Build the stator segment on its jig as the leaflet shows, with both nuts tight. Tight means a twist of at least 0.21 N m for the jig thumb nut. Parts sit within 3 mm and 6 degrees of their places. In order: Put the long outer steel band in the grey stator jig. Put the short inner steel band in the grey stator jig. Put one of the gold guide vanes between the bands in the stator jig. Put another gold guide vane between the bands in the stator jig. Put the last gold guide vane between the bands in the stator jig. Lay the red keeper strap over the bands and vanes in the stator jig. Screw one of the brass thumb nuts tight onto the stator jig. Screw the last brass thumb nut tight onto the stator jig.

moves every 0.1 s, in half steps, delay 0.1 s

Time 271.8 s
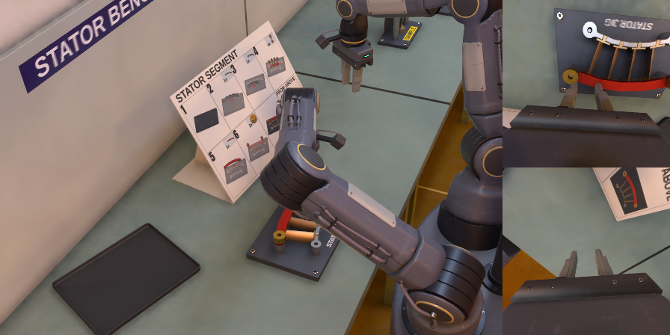C539 R552725604500600500451500587034e607643552 L516746531499600500455499411033e511671455

L542498507
L549498492
L536500489
L513500498499492498500
L502502503499454498500
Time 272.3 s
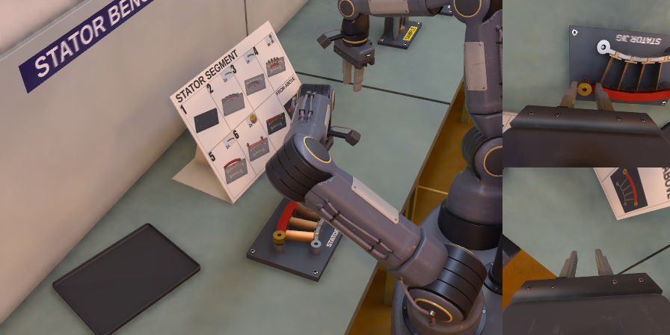C539 R552725604500600500451500587034e607643552 L524746533500600500457500410034e512670457

L501500502500416500500e512486506
L502498499500400500500
L500498497500396500500
L502498499500396500500
L502498499501394502500
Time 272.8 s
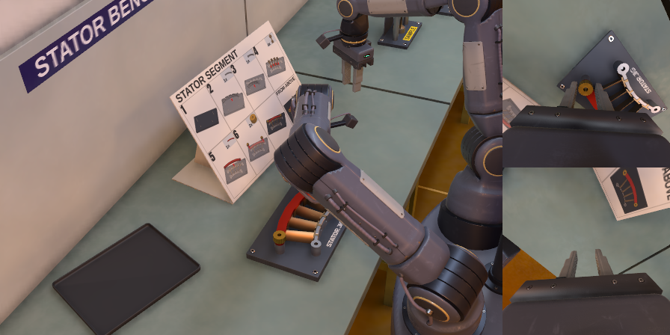C539 R552725604500600500451500587034e607643553 L524746534500600500544500410034e518665459

L500498497500396500500
L500498497500398500500
L502498499500396500500e521486505
L502498499500396500500
L500500497500396500500
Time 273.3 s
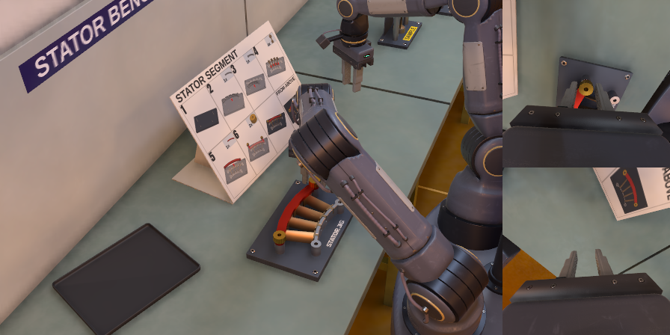C539 R552725604500600500451500587034e607643553 L523746534500600500599500487034e524659460

L500498497501396502500
L502498496500396500500
L503498498500396500500
L502498499500396500500
L502498499500406500466
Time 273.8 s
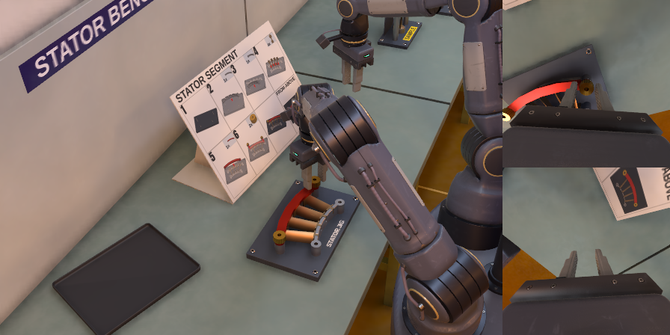C539 R552725604500600500451500587034e607643553 L524746533500600500566500575034e532655463

L500498497501444502500
L500500497501480502500
hold
hold
hold
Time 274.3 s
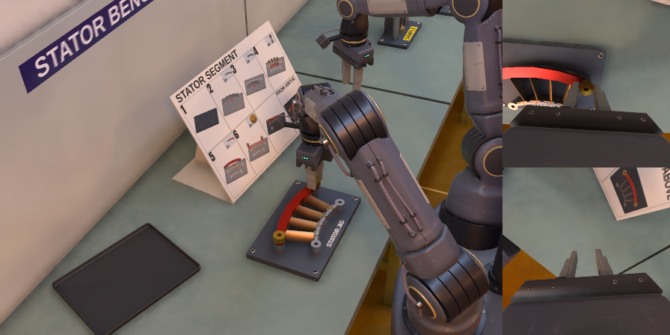C539 R552725604500600500451500587034e607643553 L524746534500600500545500589026e534653463

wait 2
L500498497500532500500e482508496
L500498497500562500500
L500498497500574500500
L500498497500574500500
L500498497500574500500
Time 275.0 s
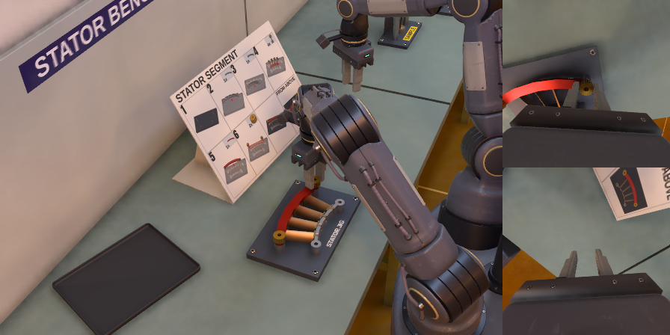C539 R552725604500600500451500587034e607643553 L524746534500600500575500566026e531655462

L500498497500574500500
L500498497500574500500
L500498497500574500500
L500498497500574500500
L500498497500574500500
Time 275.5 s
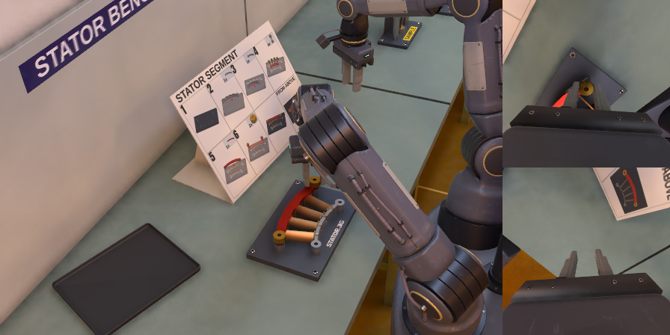C539 R552725604500600500451500587034e607643553 L524746534500600500600500496026e525659460

L500498497500576500500
L500498497498576501500e476520497
L500498497498574501500
L500498497500570500500
L502498496500554500500
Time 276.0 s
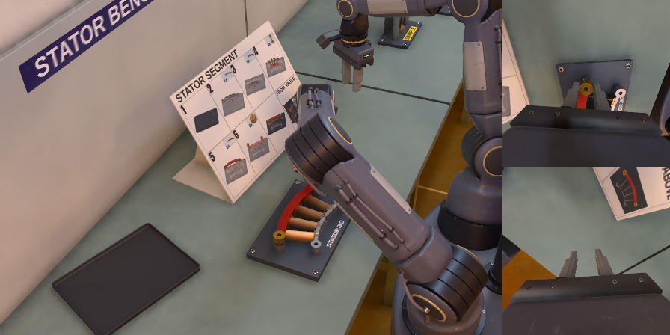C539 R552725604500600500451500587034e607643553 L523746534499600500578500438026e520662459

L502498496500534500500
L502498496500526500500
L502498496500526500500
L502498496500526500500
L502498496500524500500
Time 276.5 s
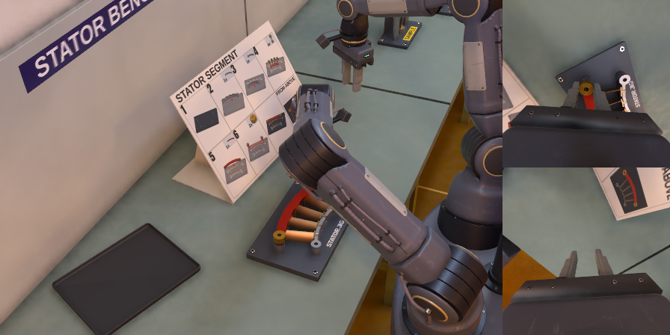C539 R552725604500600500451500587034e607643553 L523746534499600500548500412026e518665459

L502498496500524500500
L502498496500524500500
L502498496499524498500
L500498497500490500500
hold
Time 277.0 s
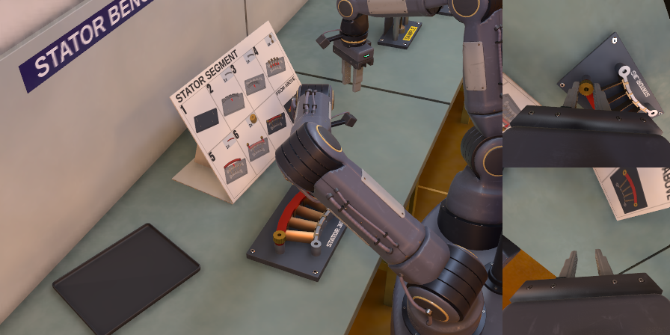C539 R552725604500600500451500587034e607643553 L523746534500600500530500405026e517665458

hold
hold
hold
L503498498500546500500
L503498498500584500500
L503498498500566500500
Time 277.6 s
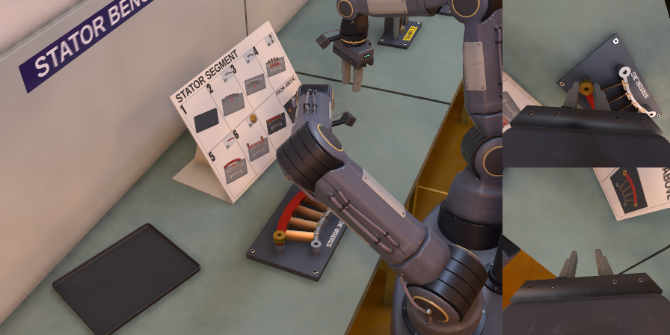C539 R552725604500600500451500587034e607643553 L523746534499600500516500401026e516667458

L502498496500526500500
hold
hold
L502498496500504500516
hold
hold
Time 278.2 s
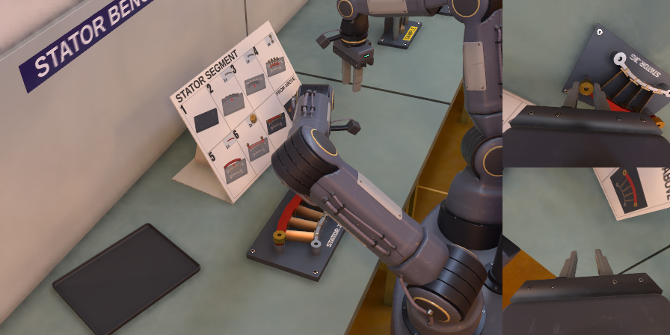C539 R552725604500600500451500587034e607643553 L523746534499600500498500400026e515667458

hold
hold
hold
hold
hold
L502478499
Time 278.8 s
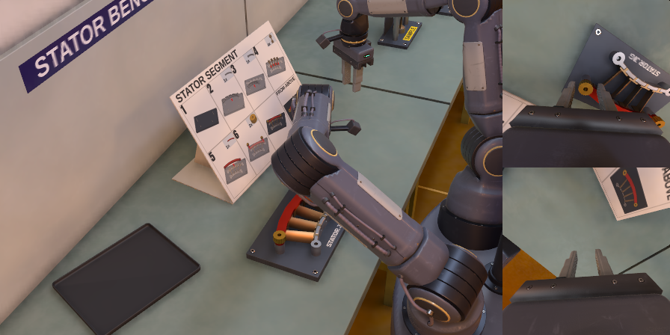C539 R552725604500600500451500587034e607643553 L523746533499600500496500400042e515667458

L502454499
L503428498
L508410494e517478486
L521402488
L535410480
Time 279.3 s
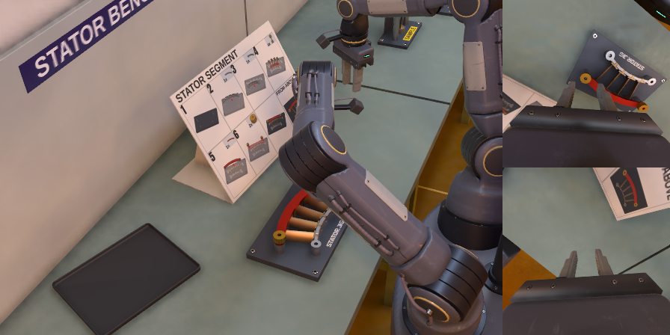C539 R552725604500600500451500587034e607643553 L525726533499600501496501400042e520661454

L551442471
L562474466
L553494472
L539498479
L519498489
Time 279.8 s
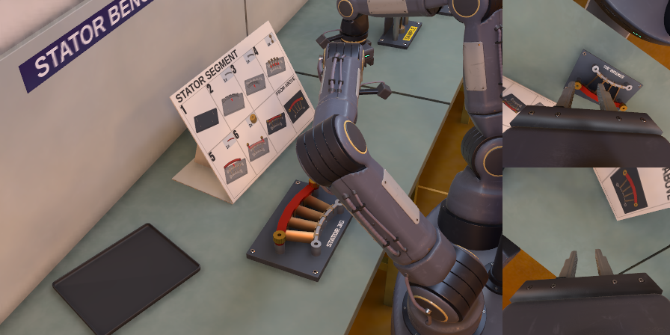C539 R552725604500600500451500587034e607643553 L538718527499600501496500400042e525656449

L507498495
hold
hold
hold
hold
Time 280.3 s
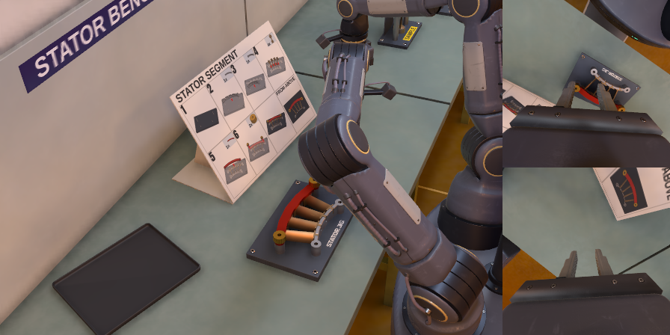C539 R552725604500600500451500587034e607643553 L539718526499600500496500400042e526655449

hold
hold
hold
hold
hold
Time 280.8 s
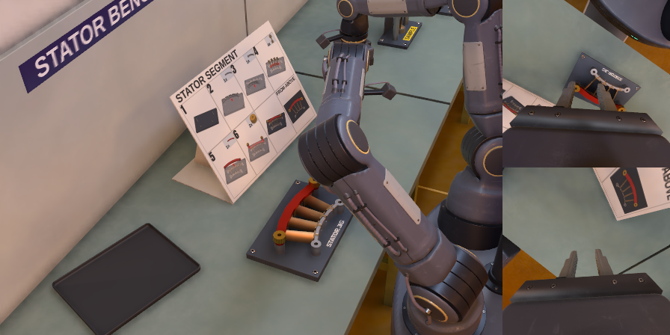C539 R552725604500600500451500587034e607643553 L539718526499600500496500400042e526655449

done
